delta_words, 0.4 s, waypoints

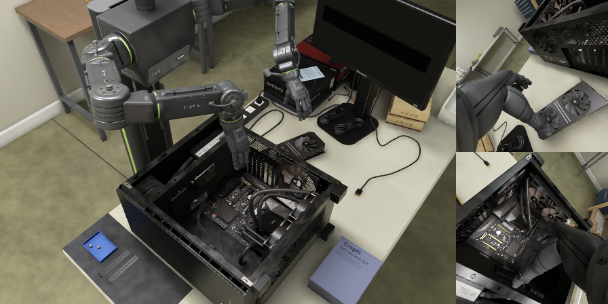R -8 849 797, -35 90 27, 62 44 -65, 81, tips 13 -10 103, 18 89 104, 3 90 105, -11 90 102, -24 88 86. L 213 939 1079, 0 100 0, -48 0 88, 81, tips 13 10 103, 18 -89 104, 3 -90 105, -11 -90 102, -24 -88 86. Base. Camera 1169, -2 73 68, 100 2 0

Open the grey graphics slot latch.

R left 1 up 2 away 3 tipaway 0t500500500i500500500m500500500r500500500l500500500 L left 1 up 1 away 3 tipaway 0 B512493489
